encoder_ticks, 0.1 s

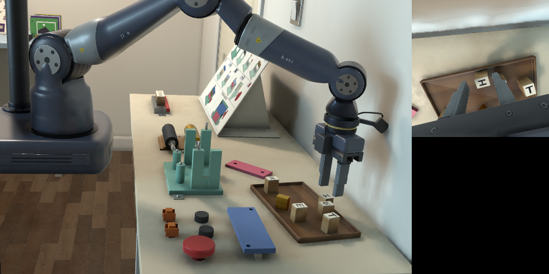R joints 26 67 42 0 70 -37, 628 -275 62, 0 1 -100, 20 -98 -1, 43. Torso joints 484. Base. Camera 178 -1232 490, 17 93 -32, 98 -16 7
2344,2814,2531,2051,2848,1623,43,484,0,0,2048

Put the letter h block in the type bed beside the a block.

2345,2831,2530,2052,2833,1622,43,484,0,0,2048
